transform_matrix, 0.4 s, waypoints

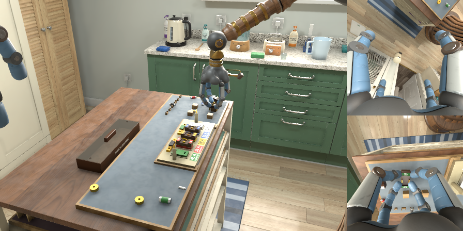R 556 -478 60, 0 0 -100, 63 78 0, 30, tips 0 -26 178, 29 3 178, 2 24 177, -24 -2 176. L 522 552 511, 0 0 -100, 0 -100 0, 195, tips 0 110 179, 110 0 179, 0 -110 179, -110 0 179. Base. Camera 92 719 664, 44 -77 -46, -87 -48 -2
right matrix: -0.776 0.631 -0.001 0.556 0.631 0.776 0.000 -0.478 0.001 -0.001 -1.000 0.060; gripper: 0.030; thumb: 0.000 -0.026 0.178; index: 0.029 0.003 0.178; middle: 0.002 0.024 0.177; ring: -0.024 -0.002 0.176
left matrix: 1.000 0.000 -0.002 0.522 0.000 -1.000 0.002 0.552 -0.002 -0.002 -1.000 0.511; gripper: 0.195; thumb: 0.000 0.110 0.179; index: 0.110 0.000 0.179; middle: 0.000 -0.110 0.179; ring: -0.110 0.000 0.179
base: 0.000 0.000 0.000

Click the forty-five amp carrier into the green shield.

right matrix: -0.776 0.631 -0.001 0.557 0.631 0.776 0.000 -0.478 0.001 0.000 -1.000 0.074; gripper: 0.016; thumb: 0.000 -0.019 0.175; index: 0.017 -0.004 0.172; middle: -0.003 0.018 0.174; ring: -0.021 0.003 0.174
